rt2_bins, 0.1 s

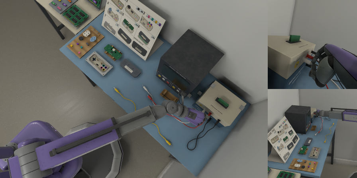R 721 -452 83, 47 -35 -81, 4 -91 42, 0, tips 14 40 103, 20 52 101, 7 33 77, -8 30 70, -17 31 62. Base. Camera 370 -277 1056, 22 21 -95, 64 -77 -2

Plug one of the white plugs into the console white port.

0 127 128 128 128 128 128 255 128 128 128 128 128 128 128 128 127 128 128 128 128 128 128 128 128 128
